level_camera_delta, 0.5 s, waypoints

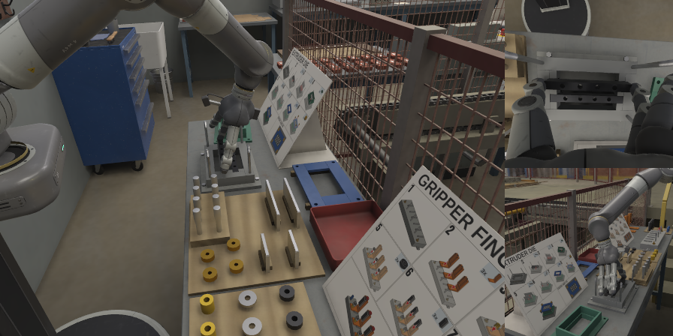R -107 493 910, -37 93 -2, -14 -4 99, 152, tips 0 -90 177, 30 126 156, 0 88 179, -30 121 161. Base. Camera 1427, -2 53 85, 100 4 0

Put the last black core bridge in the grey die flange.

R500504500500500503488t500524507i500500500m500462508r500504496 B500500500
